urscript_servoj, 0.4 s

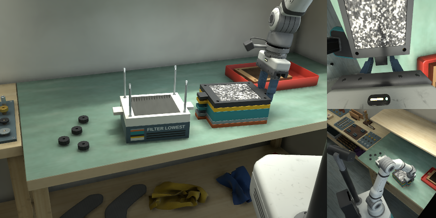R joints -13 20 124 10 36 82, 463 118 866, -3 10 -99, 98 22 0, 48. Torso joints 435. Camera -539 426 1302, 90 0 -45, 1 -100 3
servoj([-0.2292, 0.3540, 2.1675, 0.1793, 0.6315, 1.4338])
rq_move(143)
set_torso([0.435])

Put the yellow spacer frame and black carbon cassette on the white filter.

servoj([-0.2285, 0.3525, 2.1678, 0.1790, 0.6330, 1.4334])
rq_move(232)
